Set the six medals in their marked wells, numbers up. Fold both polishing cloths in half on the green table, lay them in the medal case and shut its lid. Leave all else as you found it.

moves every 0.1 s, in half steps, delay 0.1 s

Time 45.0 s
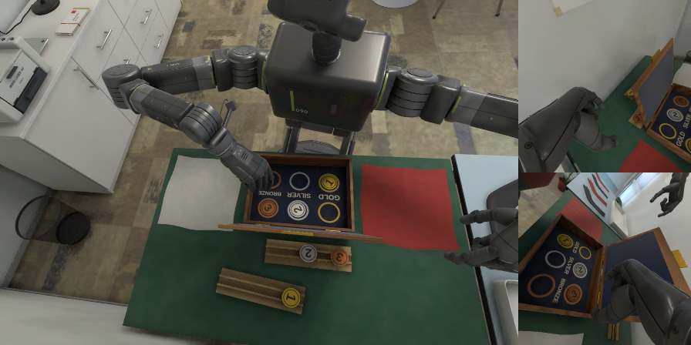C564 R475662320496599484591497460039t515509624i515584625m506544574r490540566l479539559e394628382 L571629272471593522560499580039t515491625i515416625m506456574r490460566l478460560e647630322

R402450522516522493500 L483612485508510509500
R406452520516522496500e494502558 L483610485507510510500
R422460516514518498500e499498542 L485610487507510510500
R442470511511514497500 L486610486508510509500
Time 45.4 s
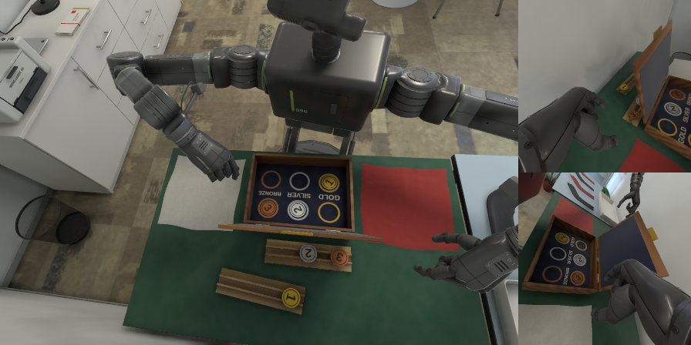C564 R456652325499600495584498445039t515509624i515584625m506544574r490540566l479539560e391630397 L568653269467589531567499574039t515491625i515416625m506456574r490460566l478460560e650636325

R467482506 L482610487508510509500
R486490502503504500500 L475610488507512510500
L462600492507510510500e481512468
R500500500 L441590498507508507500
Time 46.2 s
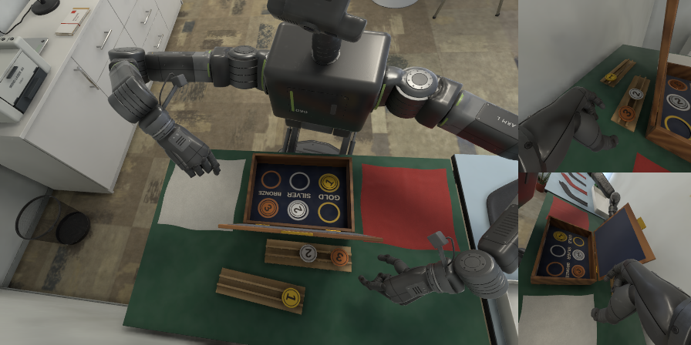C564 R448648327500600500580500440039t515509624i515584625m506544574r490540566l479539560e391630401 L548692267463582544576499565039t515491625i515416625m506456574r490460566l478460560e642644313

L437518524
L464522526
L488518520e496498496
L497508511
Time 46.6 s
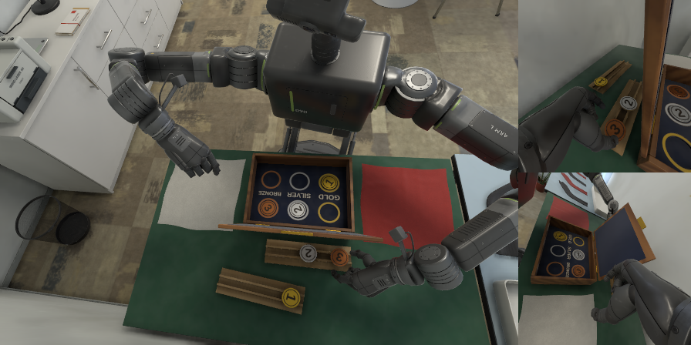C564 R447648327500600500580500440039t515509624i515584625m506544574r490540566l479539560e391630401 L534697272462582544576500565039t515491625i515416625m506456574r490460566l478460560e636646307

hold
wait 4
L501496501
hold
hold
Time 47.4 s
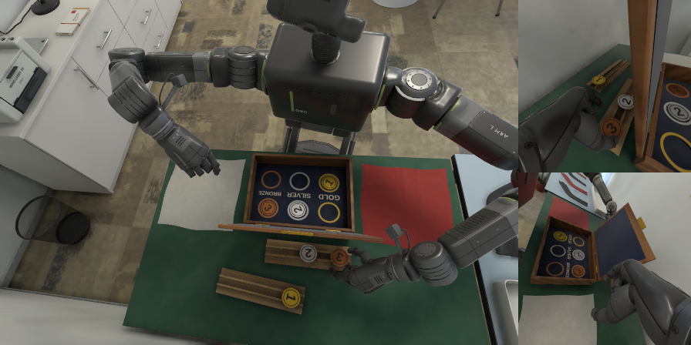C564 R447648327500600500580500440039t515509624i515584625m506544574r490540566l479539560e391630401 L534698273462582544576500565039t515491625i515416625m506456574r490460566l478460560e636645307

hold
L503512511
L504526521
L504532518
L503528509
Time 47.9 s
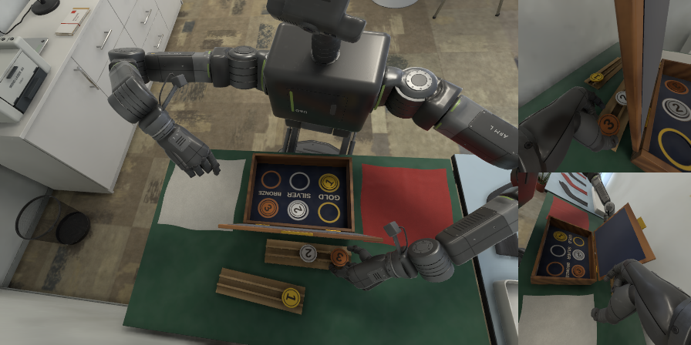C564 R447648327500600500580500440039t515509624i515584625m506544574r490540566l479539560e391630401 L534702275462582544576500565039t515491625i515416625m506456574r490460566l478460560e637646308

L500518503
hold
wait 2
Lt500494500i500506500
L501498501t500489500i500511500
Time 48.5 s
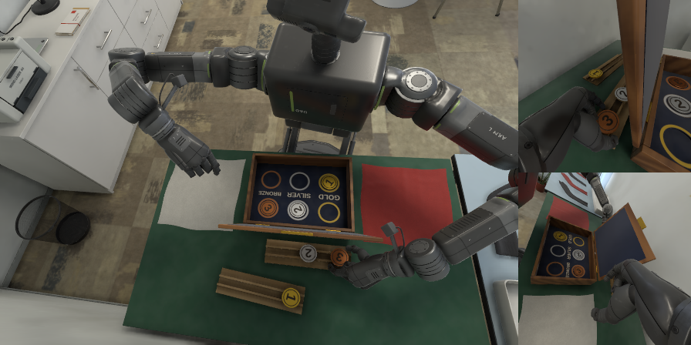C564 R447648327500600500580500440039t515509624i515584625m506544574r490540566l479539560e391630401 L534705276462582544576500565039t515491625i515416625m506456574r490460566l478460560e637648308

Lt500488500i500512500
Lt500497500i500504500l500500499
Lt500492499i501509499m500500497r500500497l500500498
Lt501485497i502515497l501500497
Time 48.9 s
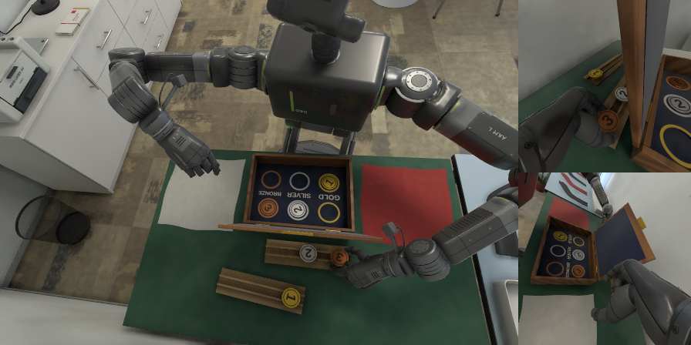C564 R447648327500600500580500440039t515509624i515584625m506544574r490540566l479539560e391630401 L534705276462582544576500565029t515484625i515423626m506456574r490460566l478460560e637648308

Lt501484497i502516497m500500497r500500497
Lt501481496i502518496m500500497r500500497l501499497
Lm500500497r500500497
Lm500500497r500500497l500500498
Lm500500497r500500497l500500498
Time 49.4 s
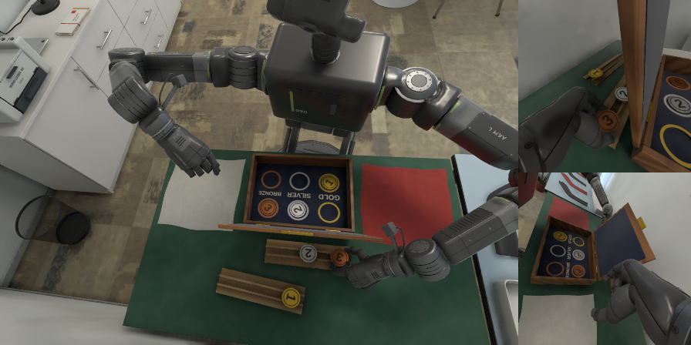C564 R447648327500600500580500440039t515509624i515584625m506544574r490540566l479539560e391630401 L534705276462582544576500565027t515482624i516424625m506456569r490460561l479460555e637648308

L501488499
L503470494m500500497r500499497l500499498
L513456482
L529454467m500500497l500499498
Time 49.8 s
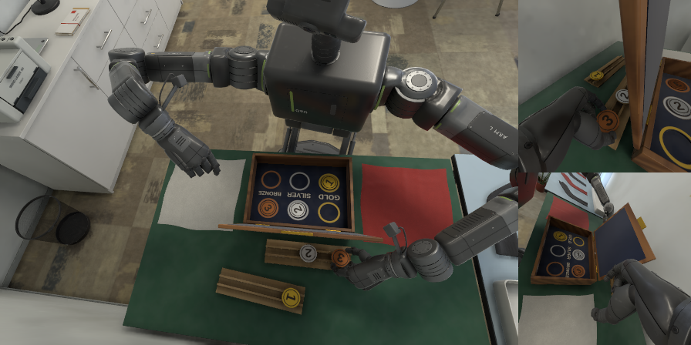C564 R447648327500600500580500440039t515509624i515584625m506544574r490540566l479539560e391630401 L534701275462582544576500565027t515482624i516424625m506456565r490459558l478459553e637647308

L555458462
L581466470500502500500m500499498r499499499
L598468487500506500500
L597466507500512500500
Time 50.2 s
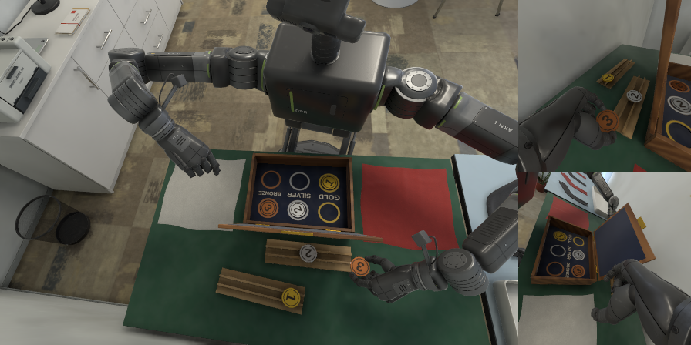C564 R447648327500600500580500440039t515509624i515584625m506544574r490540566l479539560e391630401 L547694268463582544576500565027t515482624i516424625m506456563r490458556l478458551e641645312

L581468528500520500500
L554472548500528500500
L531476564500534500500
L515478577501538499500e512490519
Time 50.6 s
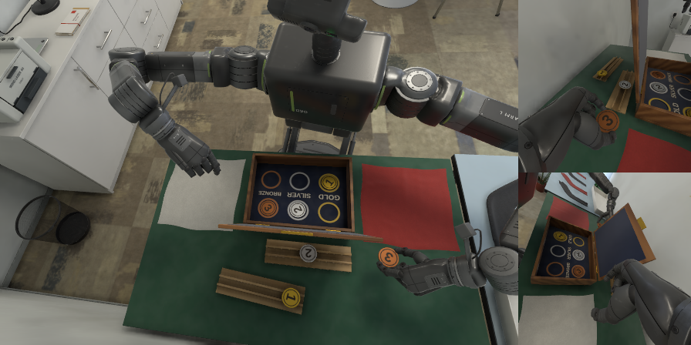C564 R448648327500600500580500440039t515509624i515584625m506544574r490540566l479539560e391630401 L563688274470582549585501552028t515482624i516424625m506455562r490458556l478458551e647644321

L505478584501540499500e508486512
L499478586500538500500
L484480590500536500500
L461482590501530499500
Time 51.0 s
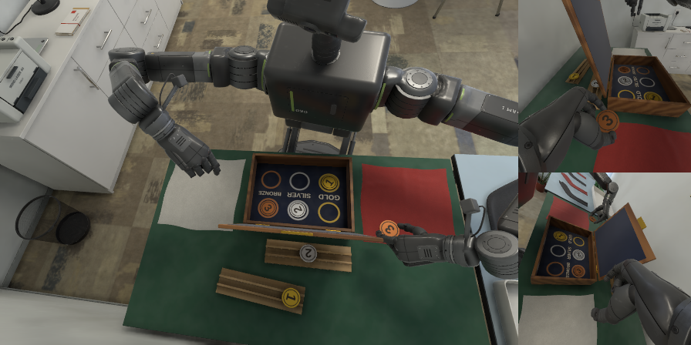C564 R448648327500600500580500440039t515509624i515584625m506544574r490540566l479539560e391630401 L564684292484582555596500527028t515482624i516424625m506455562r490458556l478458551e650641324

L438486586501522499500
L420490576
L408494566
L401498558500496500500
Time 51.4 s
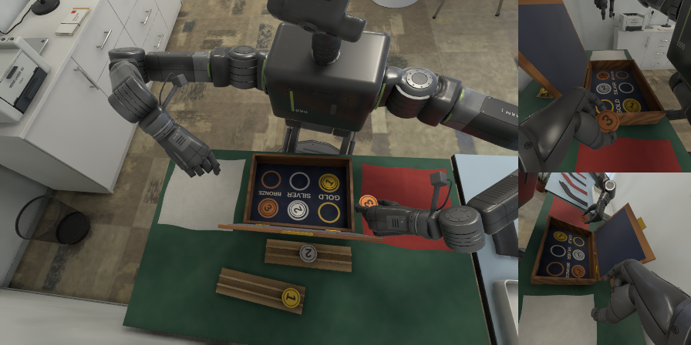C564 R448648327500600500580500440039t515509624i515584625m506544574r490540566l479539560e391630401 L551682309492582557599499514028t515482624i516424625m506455562r490458556l478458551e648642321

L398498553500492500500t502482497r500499499
L397498548500490503500e441496435
L398500547500490503500e432490432
L398500547499490501500
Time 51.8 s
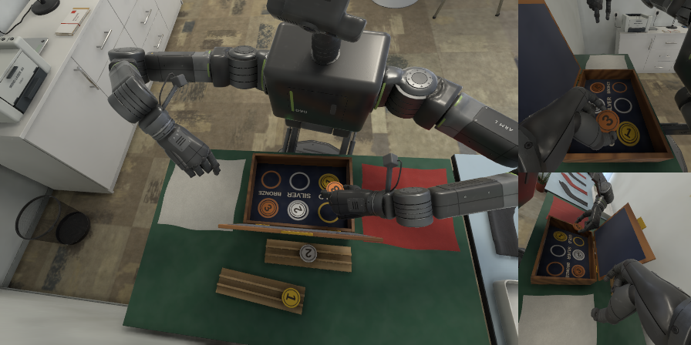C564 R447648327500600500580500440039t515509624i515584625m506544574r490540566l479539560e391630401 L530682320490582556598500519028t515483625i516425625m506455562r490458556l478458551e638642308

L398500547500490500500
L398498547500490500500
L397500548499490501500
L397500548499490501500e375480447
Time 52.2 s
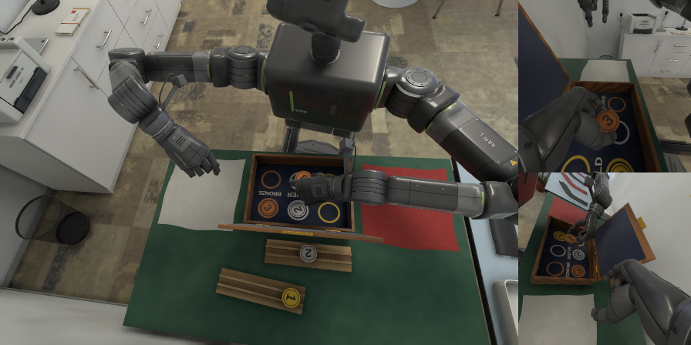C564 R447648327500600500580500440039t515509624i515584625m506544574r490540566l479539560e391630401 L509682330487582556597499524028t515483625i516425625m506455562r490457556l478458551e618640294

L403504546500490503500e378488459
L416512539500492503500
L438534528500494500500
L464558515500494500500
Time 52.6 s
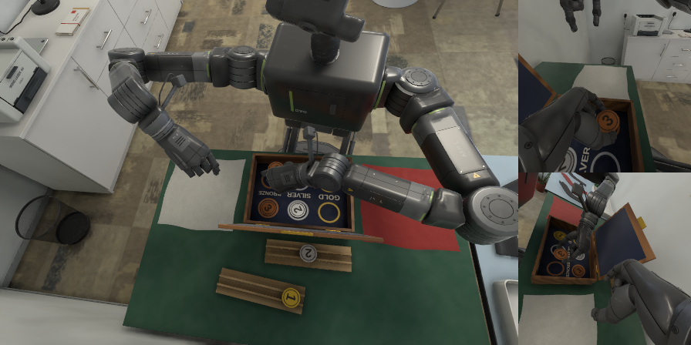C564 R447648327500600500580500440039t515509624i515584625m506544574r490540566l479539560e391630401 L489684339484582555596500529028t515483625i516425625m506455562r490457556l478458551e594638285

L486566505
L499558501
L503538500
hold
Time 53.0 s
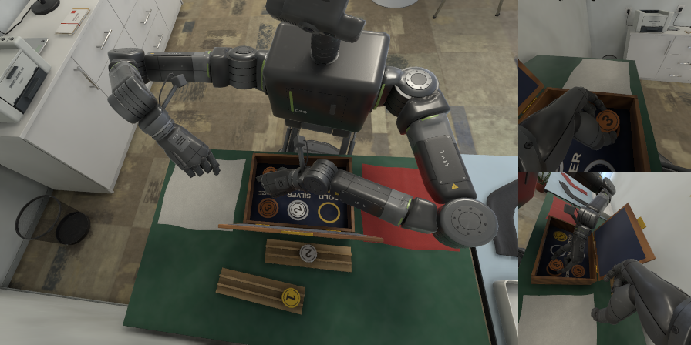C564 R447648327500600500580500440039t515509624i515584625m506544574r490540566l479539560e391630400 L486697340483582555595499531028t515483625i516425625m506455562r490457556l478458551e587648284

L500502500
hold
hold
L503508497
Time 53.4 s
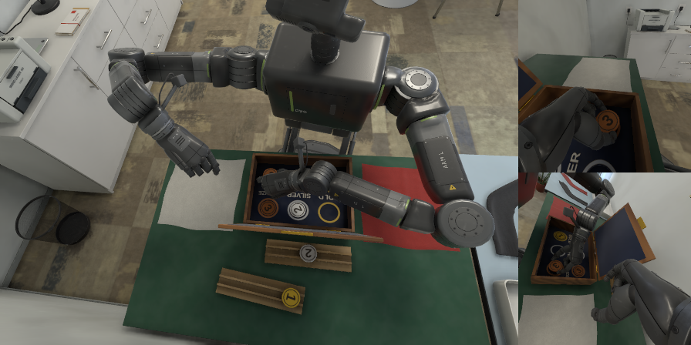C564 R447648327500600500580500440039t515509624i515584625m506544574r490540566l479539560e391630401 L486698340483582555595499531028t515483625i516425625m506455562r490457556l478458551e587651284

L502518496
L502522496e499510501
L501518499e499508501
L503510500e499504501
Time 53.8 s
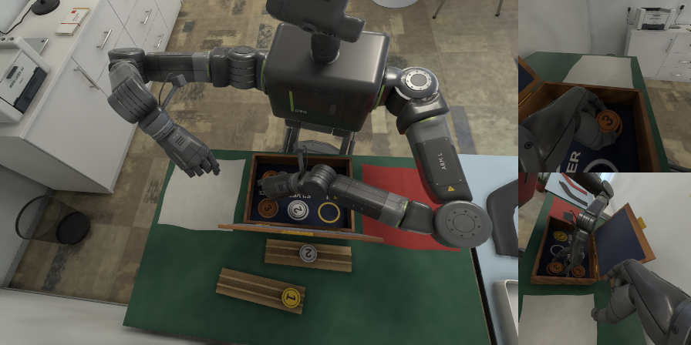C564 R447648327500600500580500440039t515509624i515584625m506544574r490540566l479539560e391630401 L486702339483582555595499531028t515483625i516425625m506455562r490457556l478458551e587652285

hold
hold
Lt501491499i500509499
L501498501t499500500i499500500
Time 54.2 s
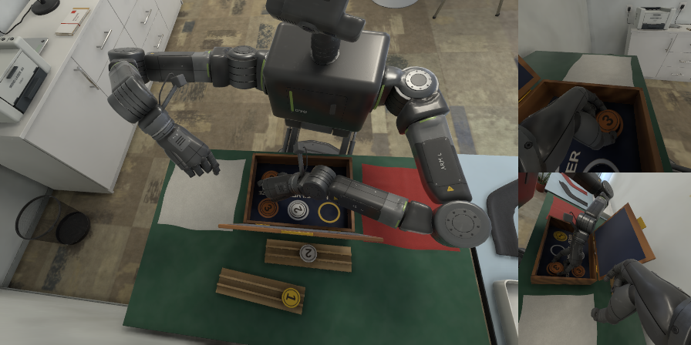C564 R447648327500600500580500440039t515509624i515584625m506544574r490540566l479539560e391630401 L486703339483582555595499531028t516483625i516425625m506455562r490457556l478458551e587653285

L501496501t500501500i500499500
Lt500501500i500498500
L501496501t500501500i500498500
L501492501t500505500i500494500m500501504r500502502l500501502
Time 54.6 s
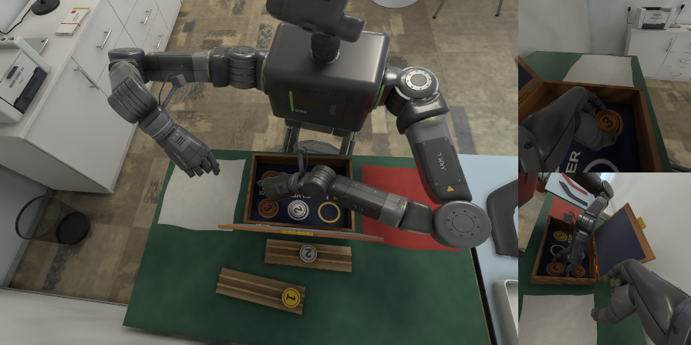C564 R447648327500600500580500440039t515509624i515584625m506544574r490540566l479539560e391630401 L486703339483582555595499531031t516485625i515423625m506455562r490457556l478458551e587653285

L501474501t500506500i500494500m500502507r500502506l500501503
L503452500m500502507r500501505l501503504
L506430500m500500506r500500503l501501505
L511418497m500499505r500500502
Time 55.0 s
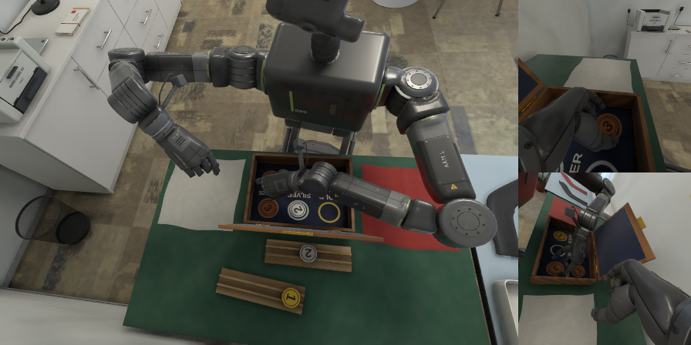C564 R447648327500600500580500440039t515509624i515584625m506544574r490540566l479539560e391630401 L486696339483582555595499531038t516490625i515417625m506457569r490459561l478461555e587649284

L529428489499502501500r500500502l500500503
L550450480500504500500r500500502e561448511
L574474468500506500500t499499500m500500501r500500502l500500502
L592488460500508500500r500500502
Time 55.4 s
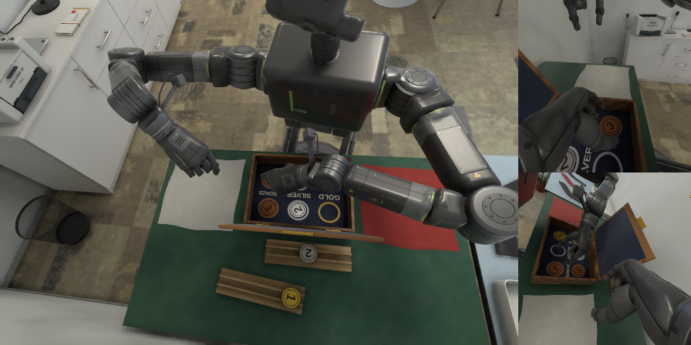C564 R447648327500600500580500440039t515509624i515584625m506544574r490540566l479539560e391630401 L493683336483582555596500530039t516491625i515417625m506456574r490459563l478461559e594638285

L600496457500510500500r500500502
L602496456500510500500l501500500
L602496456500508500500r500500501
L602496456500508500500
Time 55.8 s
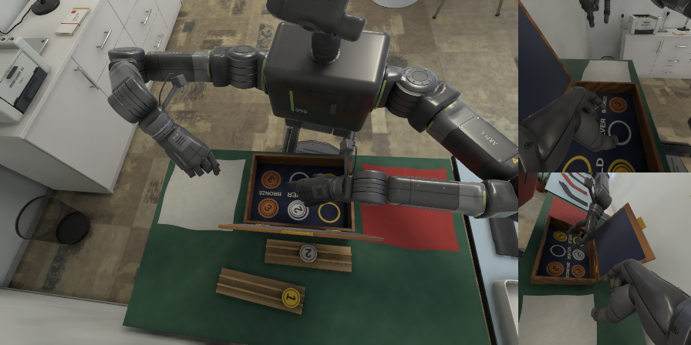C564 R447648327500600500580500440039t515509624i515584625m506544574r490540566l479539560e391629401 L514682327486582555597500524038t515490625i515417625m506457574r490459565l479461560e619638294

L602496456500510500500
L602498456501510499500
L600498454501510499500
L602498453500510500500
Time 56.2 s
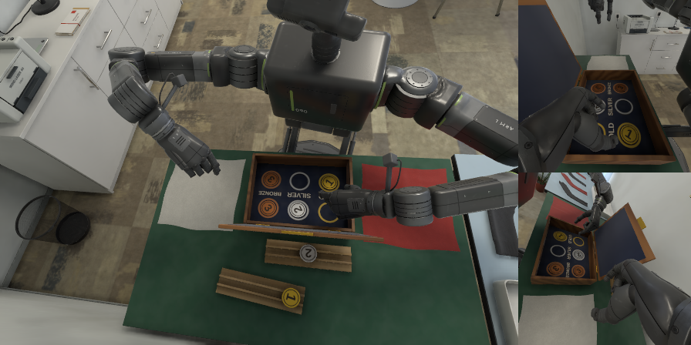C564 R447648327500600500580500440039t515509624i515584625m506544574r490540566l479539560e391630401 L535682317489582556598500519038t515490625i515417625m506457574r490459566l479461559e638642309

L599498450500510500500
L595500446500510497500
L584504431500512497500e510492513
L570510420499516499500
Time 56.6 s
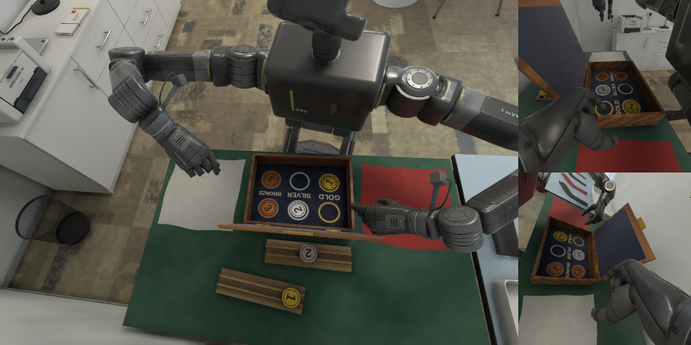C564 R448648327500600500580500440039t515509624i515584625m506544574r490540566l479539560e391629401 L555682306493582557599501512038t515490625i515417625m506457574r490459566l479461559e647642321

L548514405499518499500
L528520399500518497500
L503522395501518499500
L481524399499518499500
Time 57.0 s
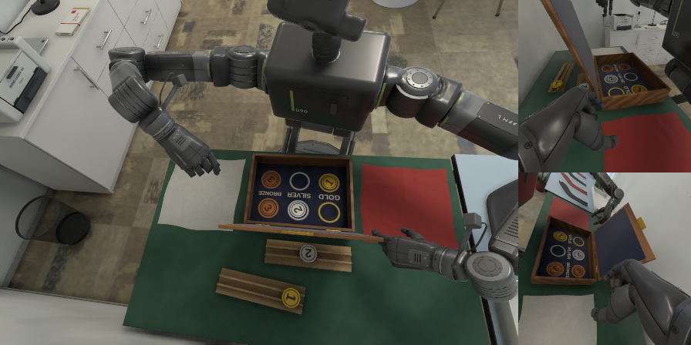C564 R448648327500600500580500440039t515509624i515584625m506544574r490540566l479539560e391630401 L564685286499582557600501500038t515490625i515417625m506457574r490459566l479461559e642642314

L456524413499518499500e409508418
L432524432499514499500e403506424
L409520459499510499500e408508438
L394516485499506499500e418512451
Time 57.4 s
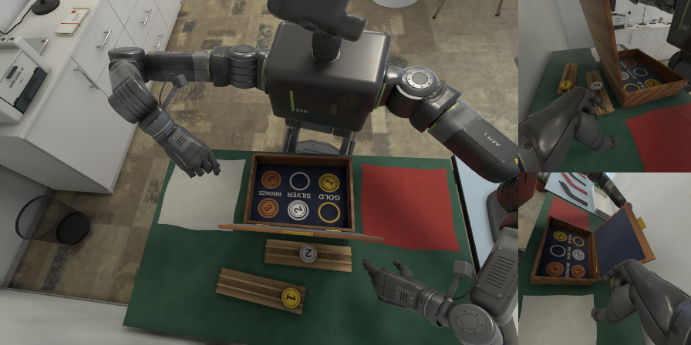C564 R448648327500600500580500440039t515509624i515584625m506544574r490540566l479539560e391629401 L554690269505582557599501489038t515490625i515417625m506457574r490459566l479461559e625644298

L391512504e429508463
L392510514
L391506518
L393508519
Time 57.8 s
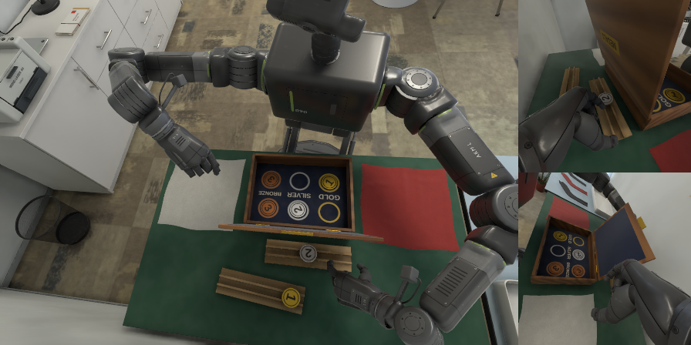C564 R447648327500600500580500440039t515509624i515584625m506544574r490540566l479539560e391630401 L531693270507582557599500487038t515490625i515417625m506457574r490459566l479461559e609646289

L408508519e438506481
L423512521e445502486
L453516520e469506494
L477520522
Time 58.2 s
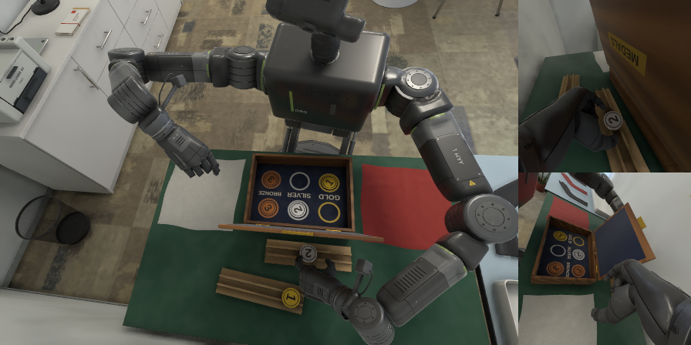C564 R447648327500600500580500440039t515509624i515584625m506544574r490540566l479539560e391630401 L513695273507582557599500487038t515490625i515417625m506457574r490459566l479461559e596648286

L495516515
hold
hold
hold
L504512510
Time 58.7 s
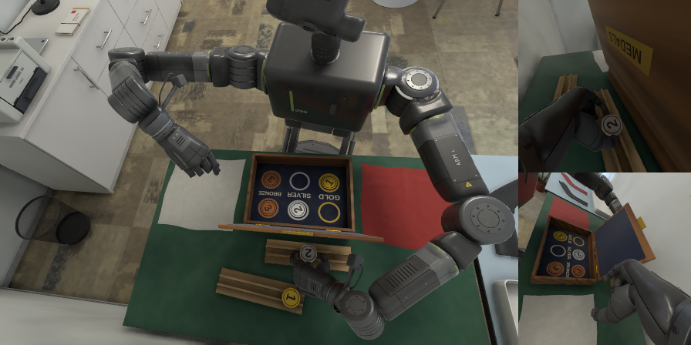C564 R447648327500600500580500440039t515509624i515584625m506544574r490540566l479539560e391630401 L511698276507582557599500487038t515490625i515417625m506457574r490459566l479461559e595649285

L505526517
L505534514
L504528507500502500500
L501516501
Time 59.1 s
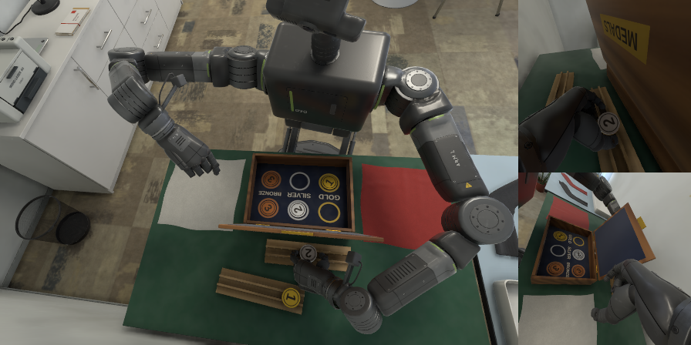C564 R447648327500600500580500440039t515509624i515584625m506544574r490540566l479539560e391630401 L512703278507582557599500487038t515490625i515417625m506457574r490459566l479461559e596652286

L501504501
L501498501
hold
Lt500499500i500503500
Lt500493500i500509500
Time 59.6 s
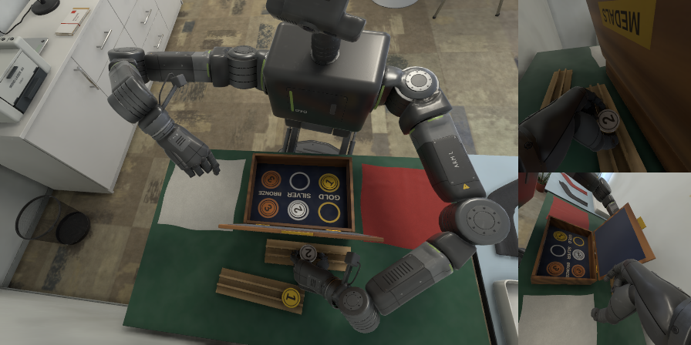C564 R447648327500600500580500440039t515509624i515584625m506544574r490540566l479539560e391630401 L512705278507582557599500487038t515490625i515417625m506457574r490459566l479461559e595653286

Lt500489500i500511500
Lt500490500i500505500
Lt500498499i500503499
Lt501493498i501510498m500500497r500500498l500500498
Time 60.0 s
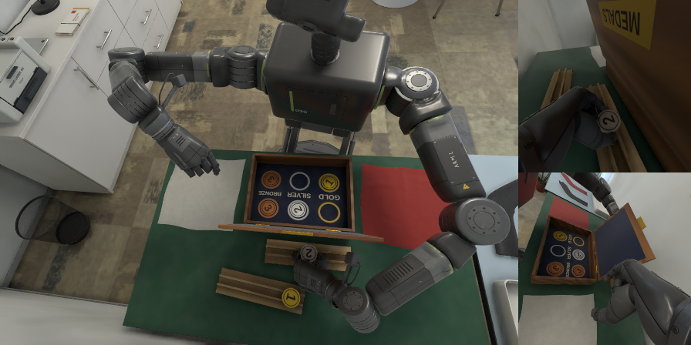C564 R447648327500600500580500440039t515509624i515584625m506544574r490540566l479539560e391630401 L512705278507582557599500487029t515484625i515423626m506457574r490459566l479461559e595653286

Lt501487498i502517497r500500497
Lt502485497m500500497l501500497
Lt502482497i502517497m500500497r500500497
Lm500500497r500500497l501499498
Lt501482497i501518496m500500497l500500498
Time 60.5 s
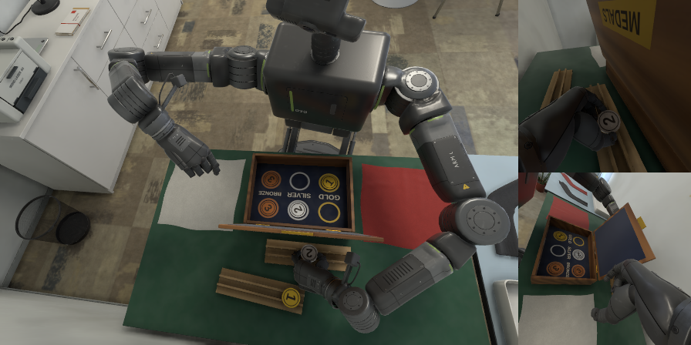C564 R447648327500600500580500440039t515509624i515584625m506544574r490540566l479539560e391630401 L512705278507582557599500487028t515484624i516425625m506456570r490460562l479461557e595653286

Lm500500497r500500497l500500498
hold
L503496500m500500497r500499497l500499498
L504480496
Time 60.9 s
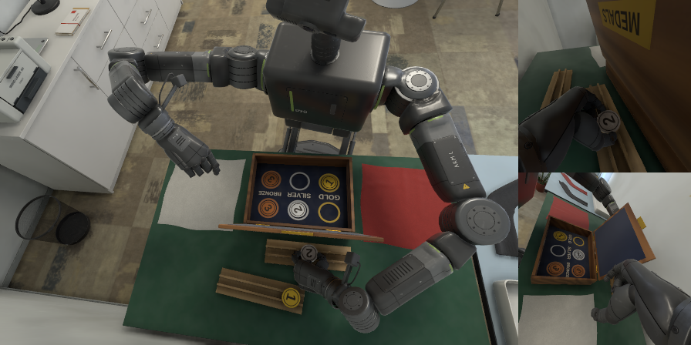C564 R447648327500600500580500440039t515509624i515584625m506544574r490540566l479539560e391630401 L512705278507582557599500487028t515484624i514426625m506456567r490460559l479460554e595653286

L506462489
L522456477m500499498r500499498l500499498
L543460464e514476500
L572468465e535478505
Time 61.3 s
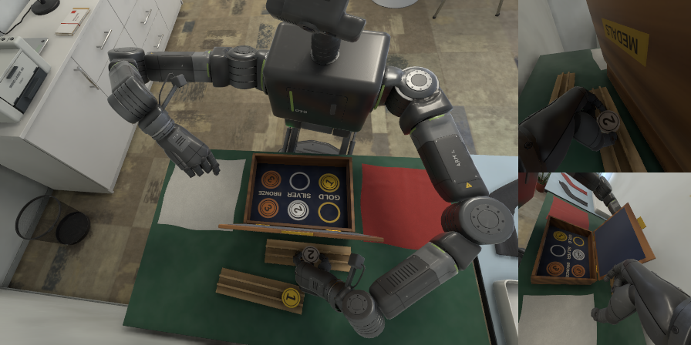C564 R447648327500600500580500440039t515509624i515584625m506544574r490540566l479539560e391630401 L513699276508582557599500487028t515484624i514426625m506456564r490459557l478459552e596651286

L593476475500500500500r499498499e555486514
L606484484e567492522
L612482487e567490524
L613484492e566490529
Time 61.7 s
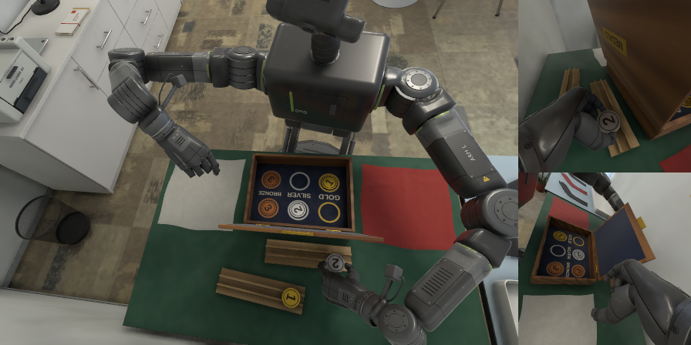C564 R447648327500600500580500440039t515509624i515584625m506544574r490540566l479539560e391630401 L531694269507582556599500487028t515484624i514426625m506455563r490457556l478458551e607647289

L610480497500498500500e567488533
L603476518500494500500
L592474545501492499500
L570472574501488499500
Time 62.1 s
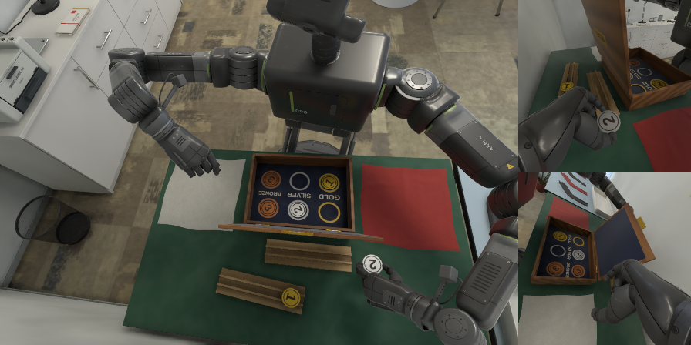C564 R447648327500600500580500440039t515509624i515584625m506544574r490540566l479539560e391630401 L553691269506582557599501489028t515484624i514426625m506455563r490457555l478458551e622645296

L544472593500484500500
L519472607500482500500t500482497i503518497
L494474607501484499500
L472478607501486499500
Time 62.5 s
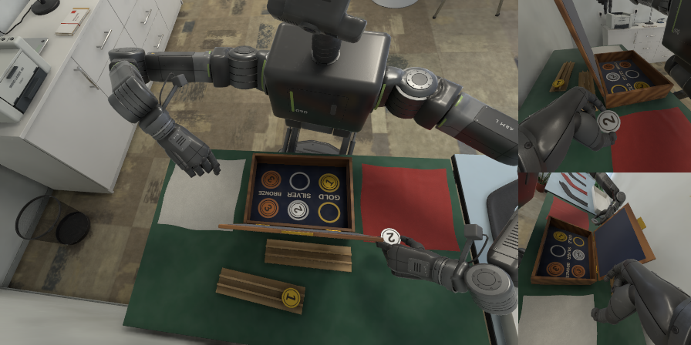C564 R448648327500600500580500440039t515509624i515584625m506544574r490540566l479539560e391630401 L564685287500582557600500500028t515484624i514426625m506455563r490457555l478458551e641643312

L454484599501488501500e523488536
L433488589501492501500
L420492579
L411498568
